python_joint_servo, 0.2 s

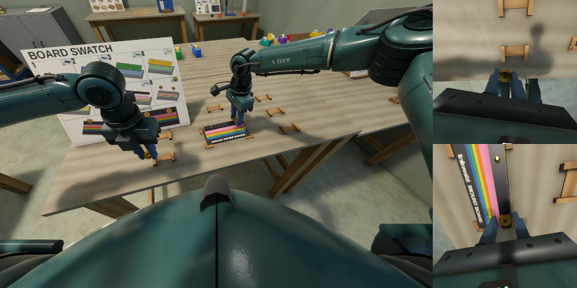R joints 105 15 -120 75 -68 70 119, 534 -77 35, 0 0 -100, 92 40 0, 33. L joints 86 57 -83 131 92 -94 75, 337 195 77, -1 0 -100, 2 -100 0, 24. Torso joints 377. Base. Head 0 52. Camera 105 0 418, 62 0 -78, 0 -100 0
right.servo_j([1.829, 0.258, -2.090, 1.313, -1.193, 1.217, 2.084])
right.gripper.move(0.033)
left.servo_j([1.509, 0.991, -1.450, 2.282, 1.598, -1.646, 1.313])
left.gripper.move(0.024)
torso.move(0.377)
base.move(0.000, 0.000, 0.000)
head.move(0.002, 0.899)

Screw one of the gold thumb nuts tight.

right.servo_j([1.798, 0.274, -2.037, 1.313, -1.241, 1.249, 1.608])
left.gripper.move(0.015)
